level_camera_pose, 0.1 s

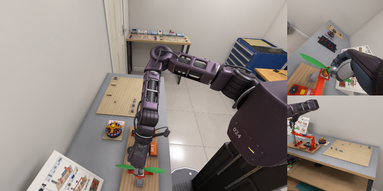R 13 541 198, 0 100 0, -30 0 -95, 11, tips 12 28 104, 20 50 105, 5 53 106, -9 35 47, -18 35 43. Base. Camera 1614, 3 66 75, 100 -4 0
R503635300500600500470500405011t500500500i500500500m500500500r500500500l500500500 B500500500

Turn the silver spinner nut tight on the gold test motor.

R503635300500600500454500411000t501509497i499495499m500494498r500501499
